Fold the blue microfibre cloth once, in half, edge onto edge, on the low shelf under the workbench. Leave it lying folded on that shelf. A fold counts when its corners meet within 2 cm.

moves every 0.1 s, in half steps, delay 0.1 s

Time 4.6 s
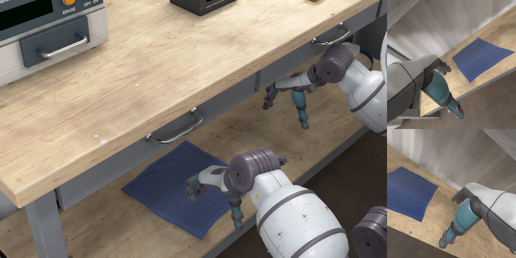C539 R578744574500600499429501571119t521486652i530630654m506630655e690736511 L523747480500600500570500429119t521513652i530370654m506370654e596706362

hold
R498514500t500503501i500497501m500496500e513500513 L499516502t500497501i500503501m500504500
R496538501500498500500t500507501i500493501m500493500e532500534 L496542507500498500500t500493501i500507501m500507500
R489564505t500510501i500490501m500490500e548496565 L486566518t500490501i500510501m500510500
R479582509500498500500t500510500i500490500m500490500e553492596 L474582531500498500500t500490500i500510500m500510500
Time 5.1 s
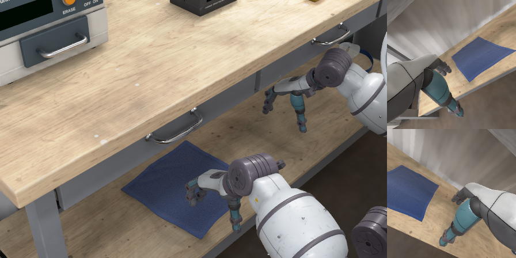C539 R577749574501600500429501570111t521492653i530623655m506625654e693736514 L522752481500600500571500429111t522508653i530377655m506375654e597707363

R468586512500496502500t500510500i500491500m500490500e541486616 L463584545500496500500t500490500i500509500m500511500
R457586516t500510500i500491500m500489500e513488593 L455578556t500490500i500509500m500511500
R446576523499496502500t500511500i500490500m500489500e477494552 L449564565500496500500t500490500i500510500m500511500
R434566524t500511500i500490500m500489500e451498526 L444556568t500489500i500510500m500510500
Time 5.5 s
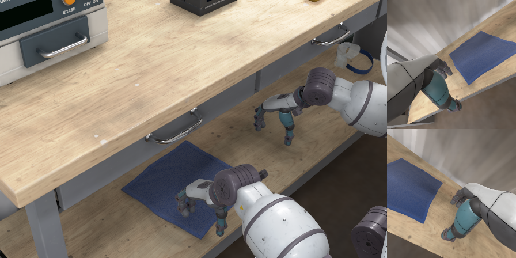C539 R571765576501600500428500569089t521503653i530612655m506613654e700734534 L515767489500600500572500431088t522497653i530388655m506388654e595715374

R424554528499496502500t500511500i500490500m500490500e443494546 L439546574502496501500t500489500i500510500m500510500
R418546529500496502500t500503500i500499500m500499500e438488560 L436538577t500497500i500504500m500505500
R415540534500496502500t501514499i500492499m500495499e431486557 L437532580500496502500t500497500i500504500m500504500
R413532531t500499500i500498500m500497500e429480564 L435528581t500501500i500501500m500501500
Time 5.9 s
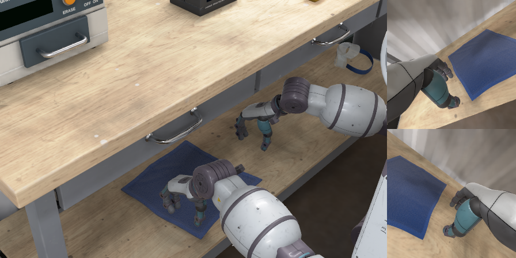C539 R557777582501600500426501567065t521515653i530601655m506601655e689733544 L503778504500600500574500432065t522485653i530399655m506400654e586723392

R411526531499496502500t499500500m500499500e425476565 L437524580500496500500t500492499i500506499m500503499
R410522535500496502500t499497500i500501500m500499500e422468569 L435520581t500499500i500501500m500501500
R407518534500496502500e415470550 L433518581502496501500t500497500i500503500m500502500
R408514536m500499500e413472531 L433516581502496501500t500501500i500498500m500499500
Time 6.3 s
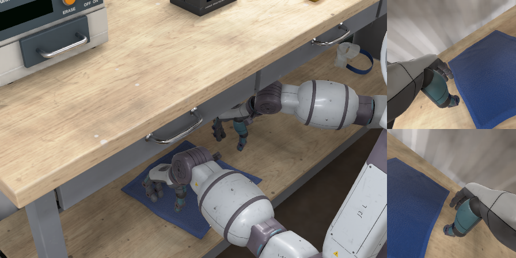C539 R536784590501600500424501565060t521518653i530599655m506599654e672728557 L487784523501600499575499434059t522482653i530403655m506402654e575727412

R407514532499496502500 L433514583500496502500i500499500m500499500
R407512534 L433512583500496502500
R411512531500496502500 L438512578
R418508527 L443510571502496501500
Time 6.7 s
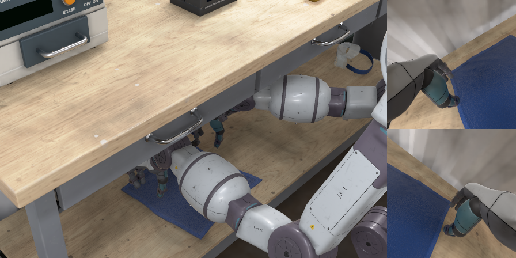C539 R518788597501600499423502564060t521518653i530598655m506598654e653721562 L473787540501600499577499436060t522482653i530402655m506402654e565726432

R432506524 L450506559
R445504519501498504500 L464506547500498502500
R465502510 L476504528
R484500504 L491502512
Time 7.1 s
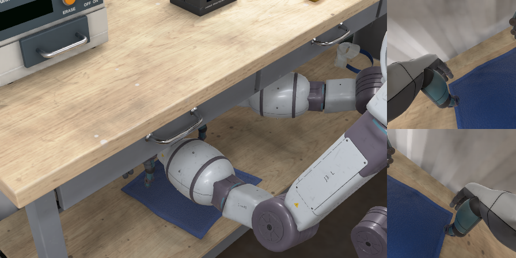C539 R505790602500600500422500563060t521518653i530598655m506598654e637714562 L464789552500600500578500438060t522482653i530402655m506402654e558723448

R496500499
hold
hold
hold
R492526508 L488524503
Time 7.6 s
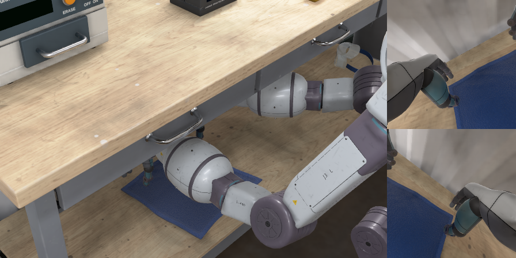C539 R504790602500600500422500562060t521518653i530598655m506598654e635714562 L463789553500600500578500438060t522482653i530402655m506402654e557722450

R485548516 L477546507
R486550511 L483548506
R495534503 L495532503
R500520500 L500520500
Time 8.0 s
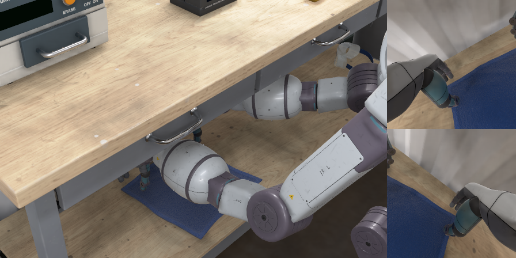C539 R501797604500600500422500562060t521518653i530598655m506598654e630711561 L460796554500600500578500438060t522482653i530402655m506402654e555721454

R500516500 L500516498
R500514500 L500512500
hold
Rt501500500
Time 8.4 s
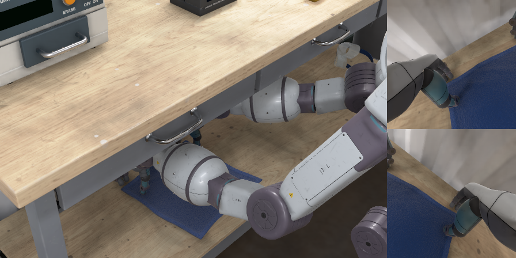C539 R501800605500600500422500562060t521517653i530598655m506598654e628710560 L460799554500600500578500438060t522482653i530402655m506402654e555721455

hold
hold
Lt500500501
R500504500t501500501e500496508 L500504498
R500508498e499492513 L500508498
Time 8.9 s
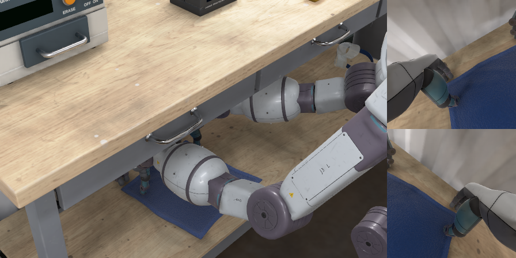C539 R501800605500600500422500562060t521518653i530598655m506598654e628710560 L460799554500600500578500438059t521482653i530402655m506402654e555721455

R500510500 L500510500t500501500
L500510500
Rt502501500
hold
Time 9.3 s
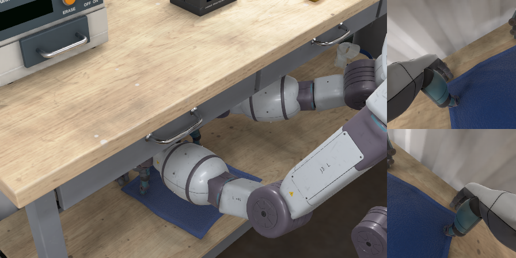C539 R501800605500600500422500562061t520517654i530598655m506598654e627709562 L460800554500600500578500438060t521482653i530402655m506402654e555720455

hold
R503506497t501504500i500497500m500497500 L503506497t500497500i500504500m500503500
R507504496t501505500i500495500m500495500 L505504495t500495500i500505500m500505500
R507504496t501505500i500495500 L505504495i500505500
R505504497t501504500i500495500m500496500 L505504495t500496500i500505500m500505500
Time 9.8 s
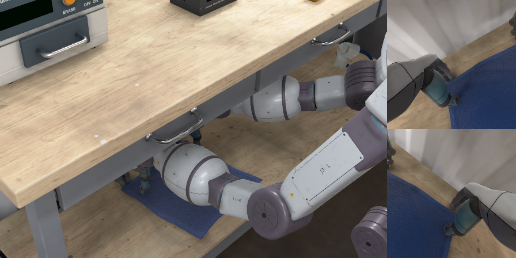C539 R502800604500600500422500562054t521521653i530595655m506594654e628709562 L460799553500600500578500438053t522479653i530406655m506405654e555721455

R505504497t501504500i500495500m500496500 L505504495t500496500i500505500m500505500
R507504494t501504500i500495500m500496500 L505504495t500496500i500506500
R507504494t501504500i500495500m500496500 L505504497t500496500i500506500m500504500
R505504497t500504500i500495500m500496500 L505504497t500496500i500506500m500504500
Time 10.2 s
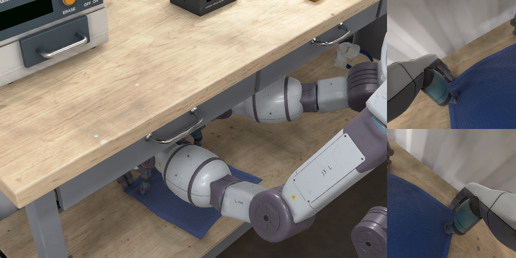C539 R503800603500600500422500562045t521525653i530589655m506590654e630711562 L461799553500600500578500438043t522474653i530412655m506410654e556722453

R505504497t500504500i500495500m500496500 L503504495t500496500i500506500m500504500
R505504495t500504500i500495500m500496500 L503504495t500496500i500506500m500504500
R507504494t500504500i500495500m500496500 L505504495t500496500i500506500m500504500
R507504494t500504500i500495500m500496500 L505504495t500496500i500506500m500504500
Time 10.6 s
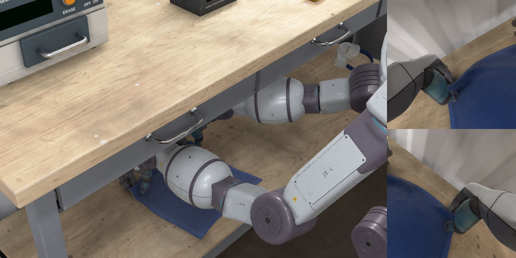C539 R504800602500600500422500562033t521530653i530582655m506585654e632712562 L463799552500600500578500438031t521469653i530420655m506416654e557722452

R507504496t501504500i500495500m500496500 L505504495t500496500i500506500m500504500
R505504497t501504500i500495500m500496500 L505504495t500496500i500506499m500504500
R505504497t500504500i500495500m500496500 L505504495t500496500i500506499m500504500
R507504494t500504500i500494500m500496500 L503504495t500497500i500505500m500504500
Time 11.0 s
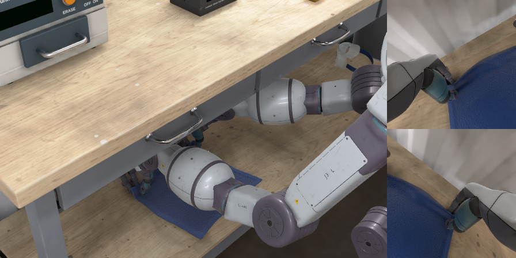C539 R505800602500600500422500562023t521535653i530577655m506580654e633713561 L464799551500600500578500438020t522464653i530427655m506420654e558723451

R507504496t500504500i500494500m500496500 L503504495t500497500i500504500m500504500
R505504497t501504500i500494500m500496500 L505504495t500497500i500505500m500504500
R505504497t501503500i500494499m500496500 L505504495t499497500i500505500m500504500
R507504496t500503500i500494499m500496500 L505504495t499497500i500505500m500505500
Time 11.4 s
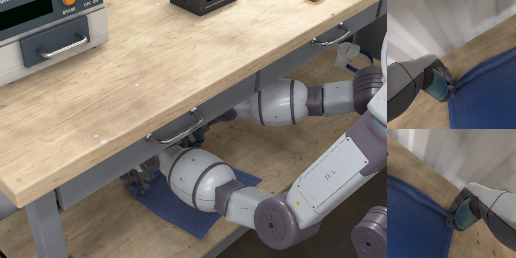C539 R506800601500600500422500562012t521540653i530570655m506575654e635714561 L465799550500600500578500438010t522459653i530433655m506426654e559723450

R507504496t500503500i500494500m500495500 L505504495t500497500i500506499m500505500
R505504497t500503500m500495500 L505504495t500497500m500505500
R503504497t500504500i500494499m500495500 Lt500496500i500503499m500505500
R503504497t500505500i500496499m500495500 Lt499500500m500505500
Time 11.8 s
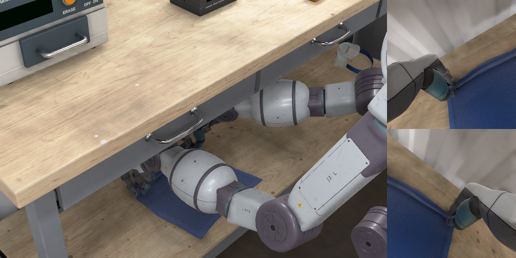C539 R507800600499600500422499562004t521542653i530565656m506568654e636714561 L466799549500600500578500438003t522457653i530435655m506432655e560724448

R504500499t500501500m500495500 L502500500m500505500
R504492499m500495500 L501492498m500505500
R503480497t501508498i500492497m500498499 L503480497t501487497i499510497m500503498
R507464494t502522493i499484494m500495496 L505464495t502474492i499517493m500506496
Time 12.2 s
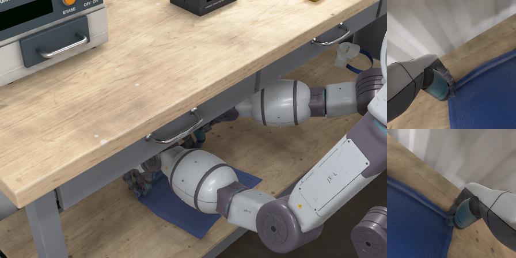C539 R507800600500600500422500562002t521542654i530565656m506564655e637715561 L466799549500600500578500438002t521459654i530435655m506437655e560724448

R514448489t504533487i498478490m500492494 L512450489t504464486i499524489m501509494
R523438484t504537485i498476489m501491495e540512515 L521440483i499524489m501510495
R533434474 L533434474
R544434467 L542432468i499525489
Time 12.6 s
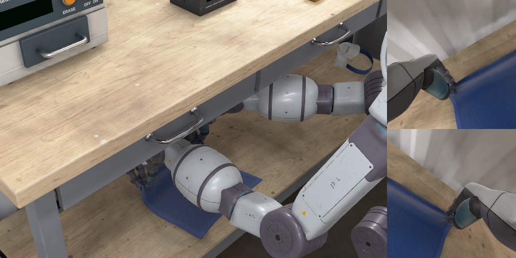C539 R511788597499600500422499563000t521544654i530563655m506562653e644717563 L469787546499600500578501438000t521456653i529436655m507437654e562725443

R552442459 L552442457t504466486
R558456456 L555456454
R556474456e556520495 L556476456t504465485m500510494
R549488462e549514497 L547488462
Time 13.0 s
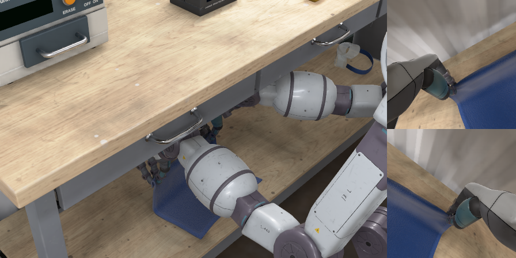C539 R522777588499600500422499562000t521544654i530563655m507563653e656722562 L480776538499600500578501438000t522456654i530437655m507438654e568727431

R530496477e526508498 L530498477
Re508502498
R500502500 L500502500
L498500500
